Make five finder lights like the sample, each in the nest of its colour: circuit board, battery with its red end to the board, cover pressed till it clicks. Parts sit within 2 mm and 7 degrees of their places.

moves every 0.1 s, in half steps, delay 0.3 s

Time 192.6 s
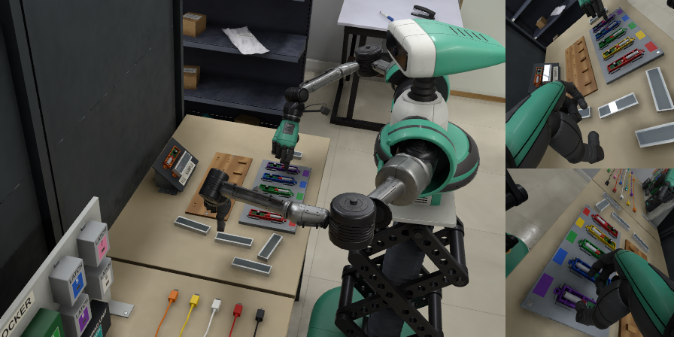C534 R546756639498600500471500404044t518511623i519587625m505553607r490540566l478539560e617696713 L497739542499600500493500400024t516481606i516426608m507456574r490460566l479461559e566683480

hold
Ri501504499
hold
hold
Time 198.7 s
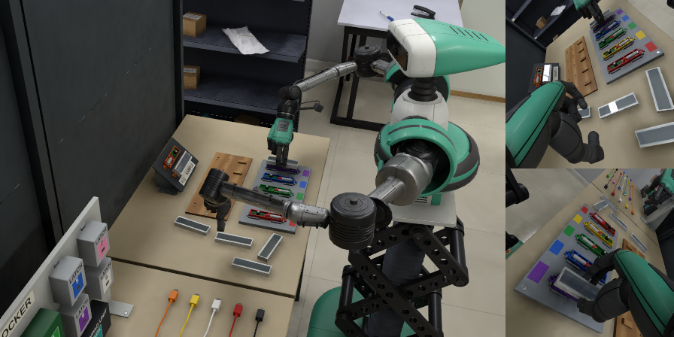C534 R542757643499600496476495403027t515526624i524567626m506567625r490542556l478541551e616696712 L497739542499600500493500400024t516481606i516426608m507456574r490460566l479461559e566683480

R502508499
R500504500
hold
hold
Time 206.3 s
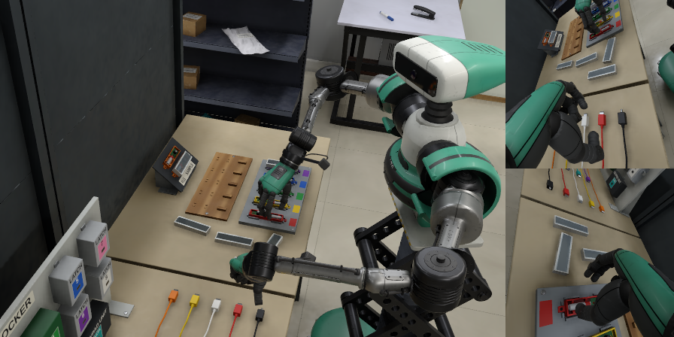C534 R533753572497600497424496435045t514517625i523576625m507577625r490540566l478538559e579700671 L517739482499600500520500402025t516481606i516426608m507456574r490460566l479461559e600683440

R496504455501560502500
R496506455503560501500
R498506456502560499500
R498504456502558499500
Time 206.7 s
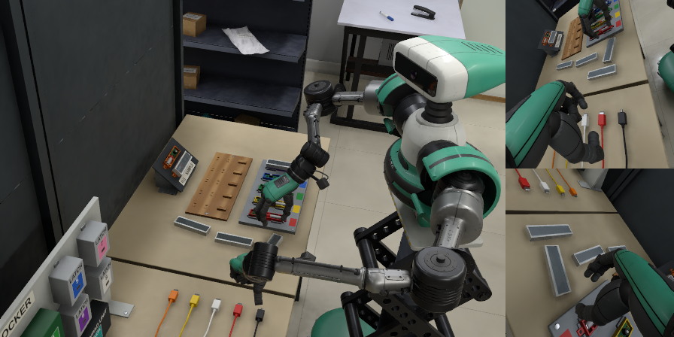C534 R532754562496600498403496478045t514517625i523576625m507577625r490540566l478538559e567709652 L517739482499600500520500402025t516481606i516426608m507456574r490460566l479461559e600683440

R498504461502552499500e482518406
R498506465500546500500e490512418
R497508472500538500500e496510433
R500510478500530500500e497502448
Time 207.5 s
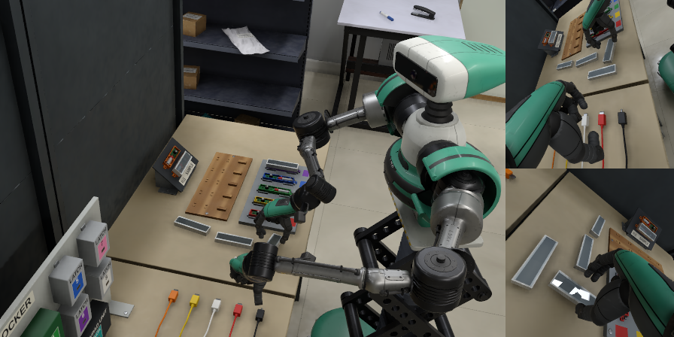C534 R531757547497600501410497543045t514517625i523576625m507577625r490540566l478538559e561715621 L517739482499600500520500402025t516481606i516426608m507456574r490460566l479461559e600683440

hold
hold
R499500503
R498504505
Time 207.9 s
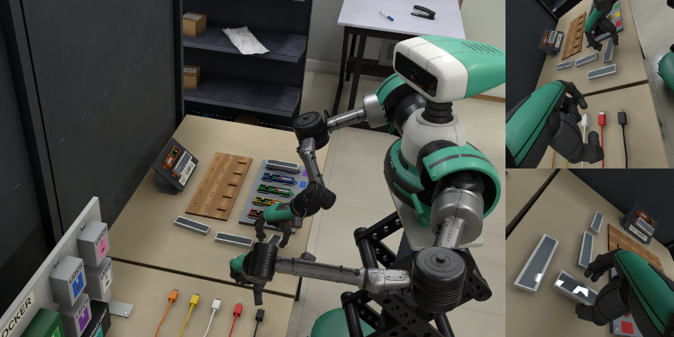C534 R531759547496600502411496546045t514517625i523576625m507577625r490540566l478538559e560715620 L517739482499600500520500402025t516481606i516426608m507456574r490460566l479461559e600683440

R498510505
R500516504
R499518503
R498520501t501504500i500498500m500497500
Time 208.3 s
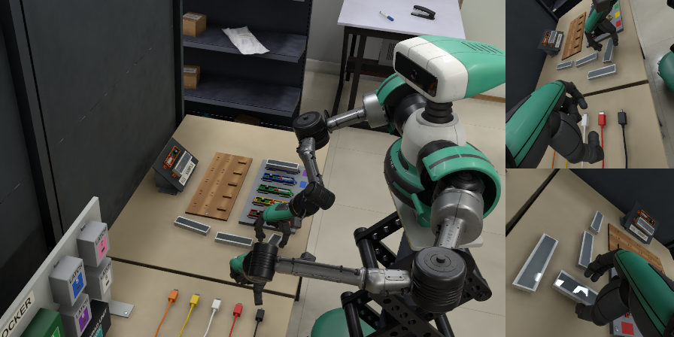C534 R531760548497600502411496545045t514517625i523576625m507577625r490540566l478538559e560715620 L517739482499600500520500402025t516481606i516426608m507456574r490460566l479461559e600683440

R498518501t501510500i500492500m500491500
R500514500t500513500i500488500m500488500
Rt500512500i500488500m500487500
Rt500505500i500491500m500494500
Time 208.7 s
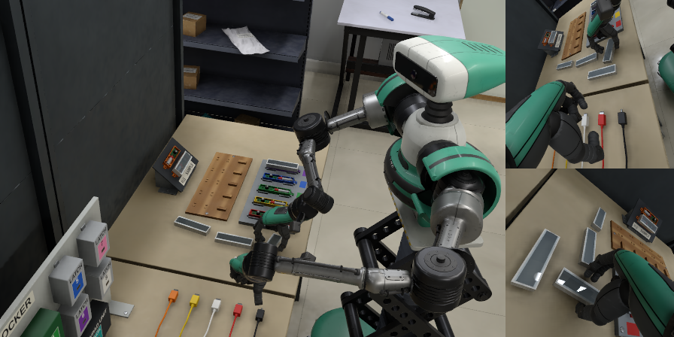C534 R530764548497600502411496546041t515519625i523575625m507575625r490540566l478538559e561716621 L517739482499600500520500402025t516481606i516426608m507456574r490460566l479461559e600683440

R503502501499500498500t501504498i500500499m500498498
Rt501510496i499499498m499497497r500501498l501501498
Rt501514496i499498498m499496497r500500497l501501497
Rt501512497i499496499
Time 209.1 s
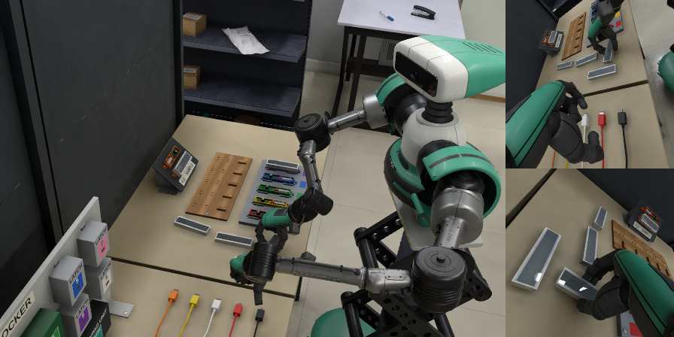C534 R530764548497600502411496546027t515524626i524566626m507567627r490540566l478538559e561717621 L517738482499600500520500402025t516481606i516426608m507456574r490460566l479461559e600683440

Ri500495499m500494498r500500497l501500497
Rr500500497
Rl500500498
Rr500500497l500500498
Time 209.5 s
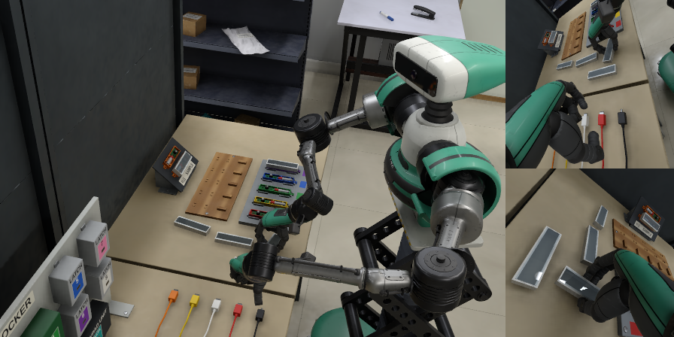C534 R530765548497600501411497546027t515527624i523568625m506568625r490540563l479539556e561717621 L517739482499600500520500402025t516481606i516426608m507456574r490460566l479461559e600683440

hold
Rr500501497l500501498
R499500503
hold
Rr499501499l500501499
hold
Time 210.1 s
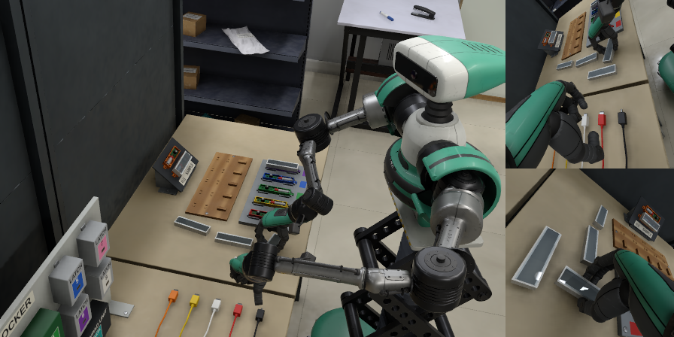C534 R530765548497600501411497546027t515526624i524568625m506568625r491540558l479540553e561717621 L517739482499600500520500402025t516481606i516426608m507456574r490460566l479461559e600683440

hold
R500492500r500501499l500501499
R501484502
R502470508500492500500
R501462520500484500500
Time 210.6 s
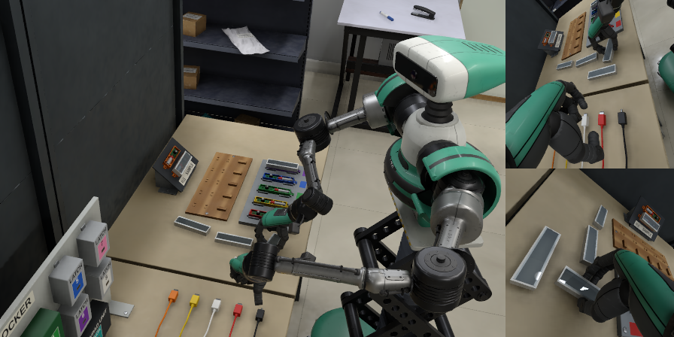C534 R530765548497600501411497546027t515526624i524568625m506568625r490542557l478541551e561717621 L517739482499600500520500402025t516481606i516426608m507456574r490460566l479461559e600683440

R502464535500470500500e493470563
R503472552500460500500
R505484564500448500500
R506490571500442500500
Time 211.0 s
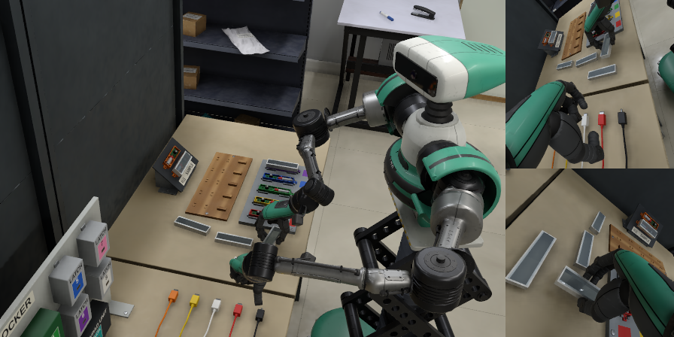C534 R530759551497600501408497539027t515526624i524568625m506568625r490542556l478542551e561715625 L517739482499600500520500402025t516481606i516426608m507456574r490460566l479461559e600683440

R508494574500440500500
R508494574500440500500e560458626
R506496575500440500500e572454618
R505496573500440500500e580454608
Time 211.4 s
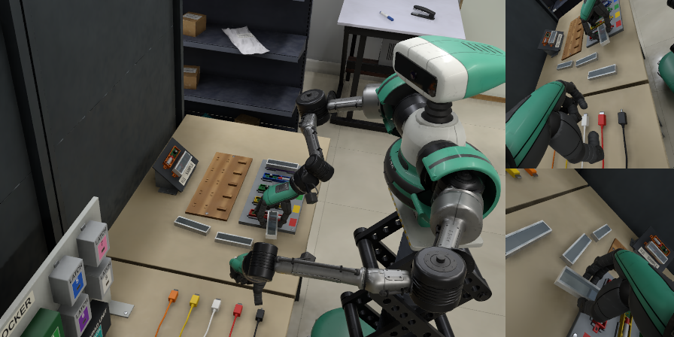C534 R532755566496600500400496497027t515526624i524568625m506568625r490542556l478542551e566707652 L517739482499600500520500402025t516481606i516426608m507456574r490460566l479461559e600683440

R506498575499438498500
R506498575499438498500
R505496573499438498500
R505496573500440500500
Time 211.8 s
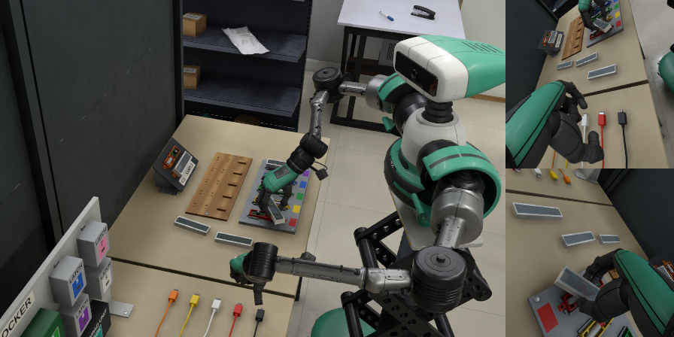C534 R533755581496600499411496455027t515526624i524568625m506568625r490542556l478542551e582698674 L517739482499600500520500402025t516481606i516426608m507456574r490460566l479461559e600683440

R503494574500440500500
R502496575500440500500
R502498566497444499500
R502500559499450498500
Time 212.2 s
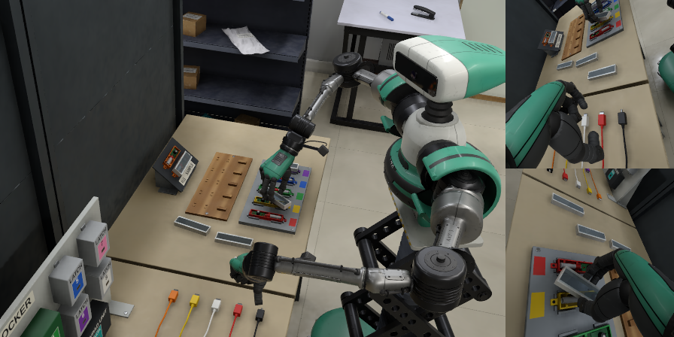C534 R534754594496600498433496426027t515526624i524568625m506568625r490542556l478542551e594692683 L517739482499600500520500402025t516481606i516426608m507456574r490460566l479461559e600683440

R502504548500458500500
R503506537500466500500
R503510523500478500500
R502512513500488500500
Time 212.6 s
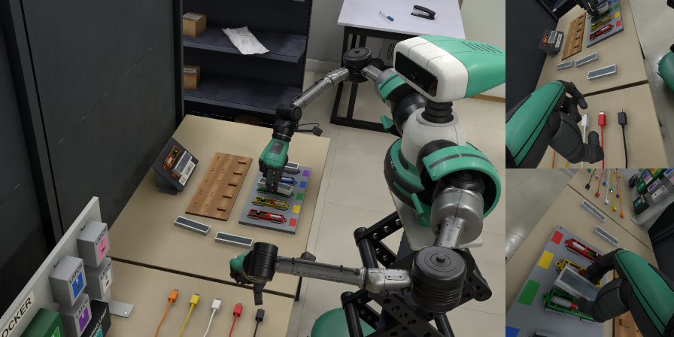C534 R535754608497600497467496406027t515526624i524568625m506568625r490542556l478542551e603689687 L517739482499600500520500402025t516481606i516426608m507456574r490460566l479461559e600683440

R500510504
hold
hold
hold
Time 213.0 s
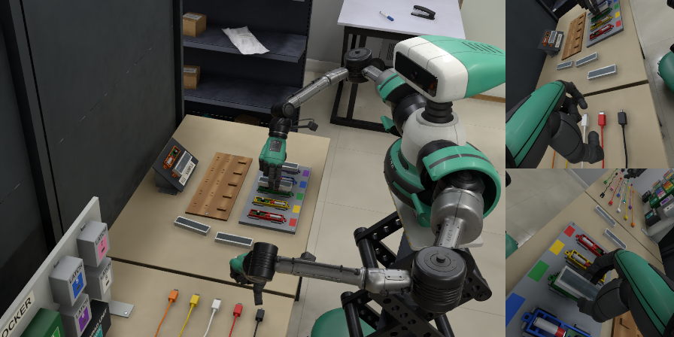C534 R535756612497600496478495403027t515526624i524568625m506568625r490542556l478542551e603689687 L517739482499600500520500402025t516481606i516426608m507456574r490460566l479461559e600683440

R501504497502500499500
R501508497501500497500
R502512499
R502512499
R500510500
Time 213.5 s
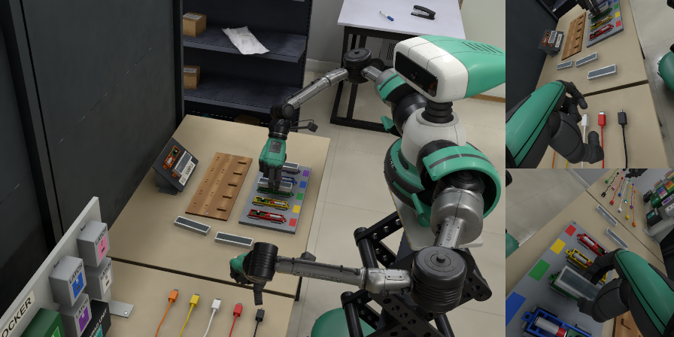C534 R535757611498600497478496403027t515526624i524568625m506568625r490542556l478542551e603690687 L517738482499600500520500402025t516481606i516426608m507456574r490460566l479461559e600683440

R500506500
R500504500
Ri499494499r500501500
hold
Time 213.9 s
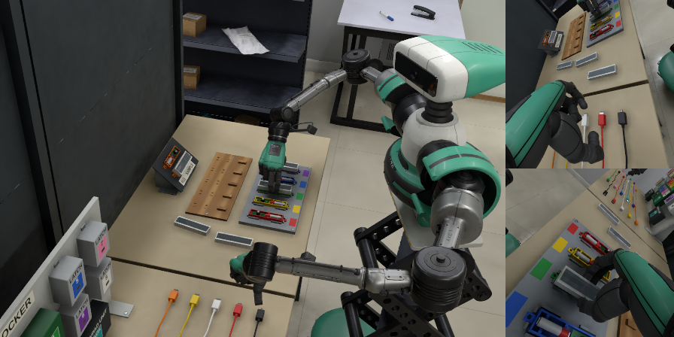C534 R535759611499600497478496403027t515526624i524568625m506568625r490542556l478542551e602690687 L517739482499600500520500402025t516481606i516426608m507456574r490460566l479461559e600683440

hold
Rt502518495i499491497m500491497l500499501
Rt503528490i498486496m499486495
R500504500t503530489i498485495m499485494
R500510500l501500500
R500516500
R501520502
R501524502
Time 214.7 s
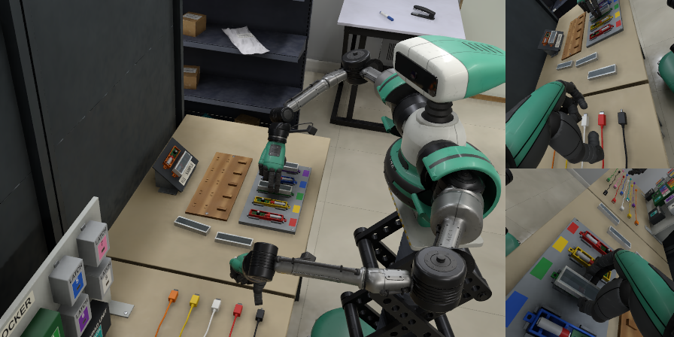C534 R535759611498600496478496403025t515527624i523567625m506567625r490543556l478541551e602691686 L517738482499600500520500402025t516481606i516426608m507456574r490460566l479461559e600683440

R501528502
R501530502
R501526502 L496500502
R501518502
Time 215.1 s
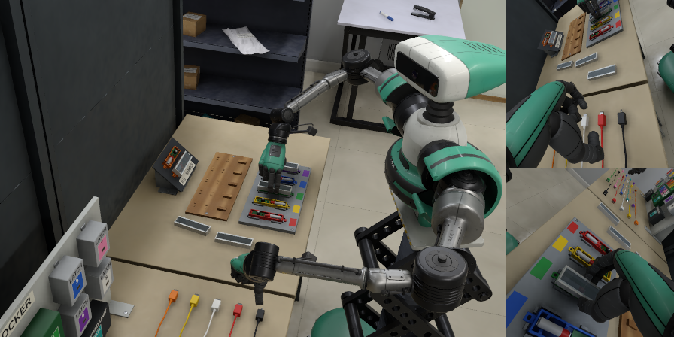C534 R535760611498600496478496403025t515527624i523567624m506566624r490543556l478541551e602691686 L518738482499600500520500402025t516481606i516426608m507456574r490460566l479461559e600683440

R502508504
R501502502
R501496502t502523493i499490498m500490497
R501494502t500508498i500496499m500496499
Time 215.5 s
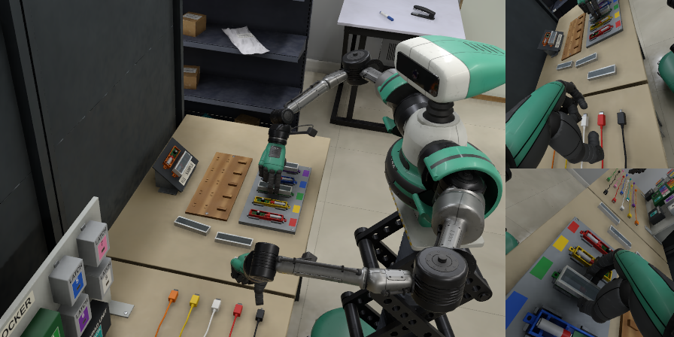C534 R535760611498600496478496403025t515526624i523566624m506566624r490543556l478541551e602691686 L518738482499600500520500402025t516481606i516426608m507456574r490460566l479461559e600683440

R501494502t500499500i500500499m500500499
Rt500498500i500501499m500501499
Rt500498500i500501500
Rt500498500i500502500m500502500
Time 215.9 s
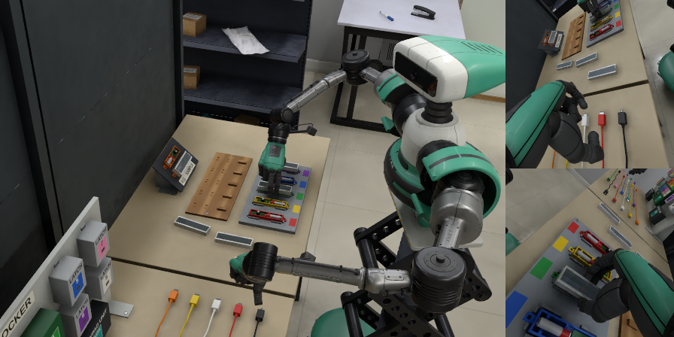C534 R535760611499600497478496403026t515526624i523567625m507567625r490543556l478541551e602691686 L517739482499600500520500402025t516481606i516426608m507456574r490460566l479461559e600683440

Rt500497499i500503500m500503500
Rt500498500
Ri500501500
Rt500499501i500500501m500501501r500498503l500500502
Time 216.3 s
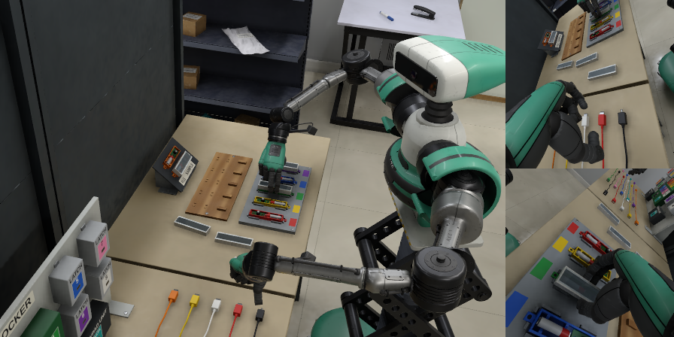C534 R535759611499600497478496403031t515523624i523569624m507569624r490543556l478541551e602691687 L517738482499600500520500402025t516481606i516426608m507456574r490460566l479461559e600683440

Rt500499500i500501501m500502501r500499503l500499503
Rr500498507l501498504
Ri500501500l500498505
R500498500i500501500r500500504l500500503
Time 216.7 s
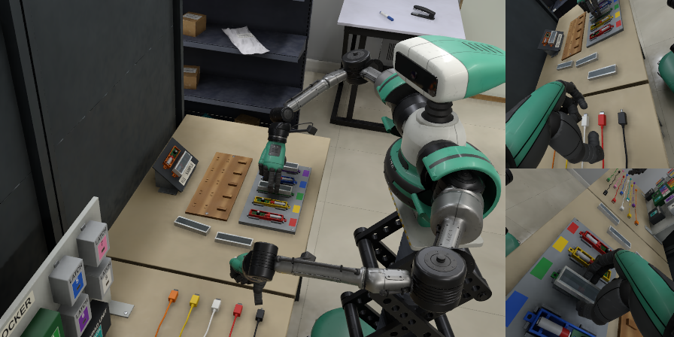C534 R535759611499600497478496403036t515521624i523571625m507571624r490542558l478541552e602691687 L517738482499600500520500402025t516481606i516426608m507456574r490460566l479461559e600683440

R500490500r500500502l500500503
R498478496r500500502
R491468482
R480466465t500497500i500504500m500504500r500499501l500500501e471494490
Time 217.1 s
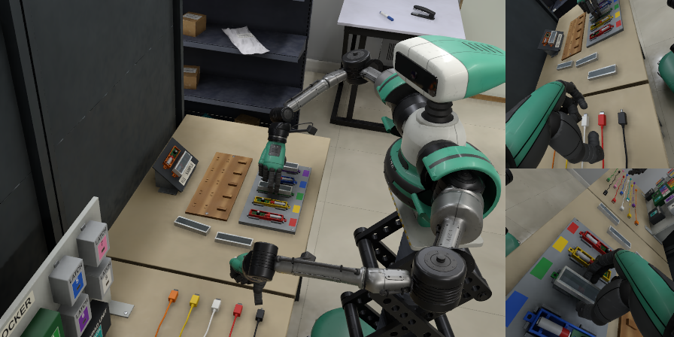C534 R535759611499600497478496403038t515520624i523572625m507573625r490541563l478539557e602691687 L517738482499600500520500402025t516481606i516426608m507456574r490460566l479461559e600683440

R468472440r500499501e447496479
R457482423500502500500
R449490407
R446496400
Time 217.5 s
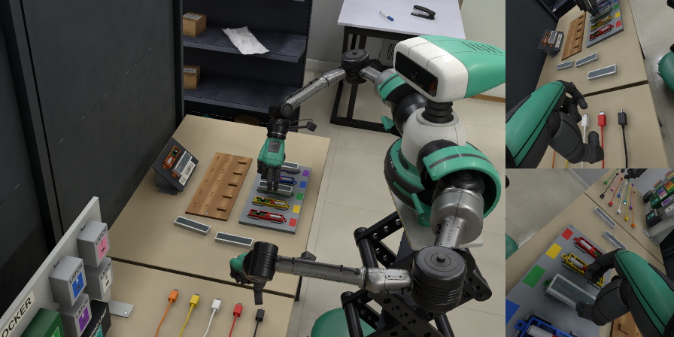C534 R533754608499600496478496403039t515520624i523573625m507573625r490541565l478539559e600690686 L517738482499600500520500402025t516481606i516426608m507456574r490460566l479461559e600683440

R446498395
R446500395499502503500e418506425
R444500396
R445500398
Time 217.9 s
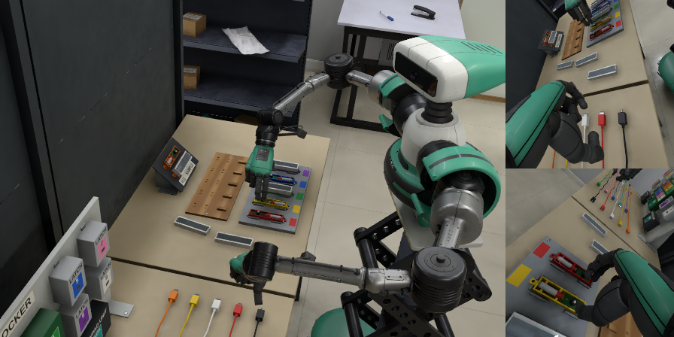C534 R523751590499600496477496403044t515517624i523576625m507577625r490540566l478539559e583692676 L517738482499600500520500402025t516481606i516426608m507456574r490460566l479461559e600683440

R451506406
R457514418
R467522438
R476528456e479510453
